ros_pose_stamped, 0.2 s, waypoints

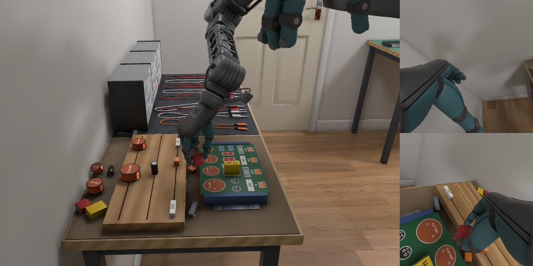R 404 -149 81, -3 1 -100, 99 13 -3, 15, tips 15 26 124, 16 67 126, 7 45 63, -10 43 55. L 448 242 459, 0 0 -100, -100 0 0, 96, tips 15 12 123, 21 -106 124, 4 -106 125, -13 -107 122. Base. Camera 702 497 514, -38 -81 -45, -90 43 -1
right_pose: {position: {x: 0.4044, y: -0.1490, z: 0.0814}, orientation: {x: -0.660, y: -0.751, z: 0.006, w: 0.013}}
right_gripper: {position: 0.0149}
right_thumb: {thumb_x: 0.0151, thumb_y: 0.0259, thumb_z: 0.1241}
right_index: {index_x: 0.0156, index_y: 0.0666, index_z: 0.1256}
right_middle: {middle_x: 0.0067, middle_y: 0.0449, middle_z: 0.0627}
right_ring: {ring_x: -0.0102, ring_y: 0.0433, ring_z: 0.0553}
left_pose: {position: {x: 0.4485, y: 0.2425, z: 0.4592}, orientation: {x: 0.707, y: -0.707, z: 0.000, w: 0.000}}
left_gripper: {position: 0.0960}
left_thumb: {thumb_x: 0.0151, thumb_y: 0.0120, thumb_z: 0.1231}
left_index: {index_x: 0.0211, index_y: -0.1057, index_z: 0.1242}
left_middle: {middle_x: 0.0040, middle_y: -0.1062, middle_z: 0.1253}
left_ring: {ring_x: -0.0125, ring_y: -0.1069, ring_z: 0.1215}
base: {forward: 0.0000, left: 0.0000, turn_left: 0.000}

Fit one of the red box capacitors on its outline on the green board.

right_pose: {position: {x: 0.3836, y: -0.1536, z: 0.0815}, orientation: {x: -0.694, y: -0.716, z: 0.058, w: -0.042}}
right_gripper: {position: 0.0007}
right_thumb: {thumb_x: 0.0162, thumb_y: 0.0397, thumb_z: 0.1209}
right_index: {index_x: 0.0173, index_y: 0.0531, index_z: 0.1221}
left_pose: {position: {x: 0.4487, y: 0.2425, z: 0.4593}, orientation: {x: 0.707, y: -0.707, z: 0.000, w: 0.000}}
base: {forward: 0.0001, left: 0.0001, turn_left: 0.000}
